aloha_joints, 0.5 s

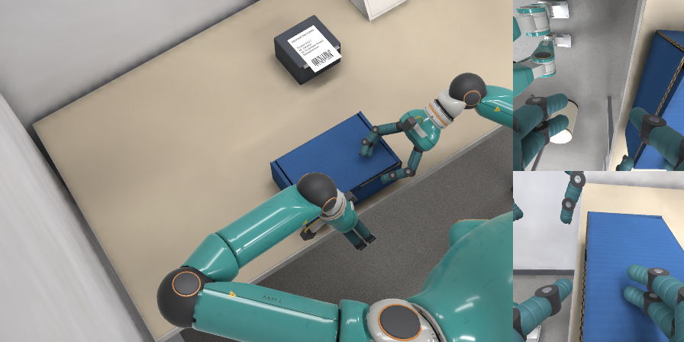R joints 40 37 -21 115 -98 69 -135, 426 -15 904, 7 84 -53, 99 0 12, 52, tips 0 -35 145, 12 36 147, -12 33 146. L joints 94 73 -81 134 -88 58 81, 341 107 908, -2 -34 -94, 100 0 -2, 60, tips 0 39 145, 12 -38 147, -12 -37 146. Torso joints 451. Base. Camera -159 493 2315, 44 -18 -88, -52 -85 -9
[1.640, 1.276, -1.412, 2.346, -1.543, 1.017, 1.414, 0.47, 0.000, 0.039, 0.145, 0.012, -0.038, 0.147, -0.012, -0.037, 0.146, 0.702, 0.642, -0.373, 1.998, -1.713, 1.205, -2.353, 0.41, 0.000, -0.035, 0.145, 0.012, 0.036, 0.147, -0.012, 0.033, 0.146, 0.451, 0.000, 0.000, 0.000]

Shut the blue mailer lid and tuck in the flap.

[1.639, 1.275, -1.413, 2.346, -1.544, 1.016, 1.415, 0.47, 0.000, 0.039, 0.145, 0.012, -0.038, 0.147, -0.012, -0.038, 0.146, 0.734, 0.668, -0.373, 2.010, -1.694, 1.256, -2.265, 0.42, 0.000, -0.036, 0.145, 0.012, 0.036, 0.147, -0.012, 0.032, 0.147, 0.452, 0.000, 0.000, 0.000]
